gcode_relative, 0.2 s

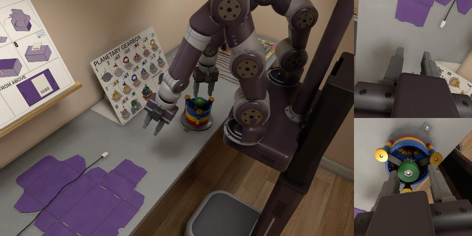R 328 -32 147, 0 -1 -100, -70 -71 1, 53. L 338 316 203, 28 14 -95, 94 14 30, 34. Base. Camera -110 933 948, 37 -64 -67, -83 -55 7

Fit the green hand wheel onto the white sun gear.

T1 G91 G1 X-6.0 Y-40.3 Z14.0 A0.1 B0.0 C11.1 S90.4
T2 G91 G1 X-0.3 Y-0.3 Z0.2
